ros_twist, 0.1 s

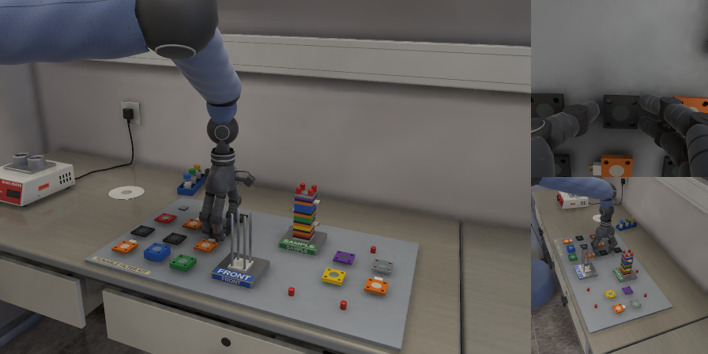R 712 -409 32, 0 0 -100, -93 -38 0, 48, tips 0 -36 177, 15 34 178, -15 35 178. Base. Camera 77 -1228 552, 65 68 -34, 73 -68 2

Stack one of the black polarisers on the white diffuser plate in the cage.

twist: {linear: {x: -0.005, y: 0.002, z: -0.008}, angular: {x: 0.00, y: 0.00, z: 0.00}}
gripper: {position: 0.030}
thumb: {thumb_x: 0.000, thumb_y: 0.015, thumb_z: 0.002}
index: {index_x: 0.000, index_y: -0.028, index_z: 0.000}
middle: {middle_x: 0.000, middle_y: -0.019, middle_z: 0.000}
cmd_vel: {linear: {x: 0.000, y: 0.000}, angular: {z: 0.00}}
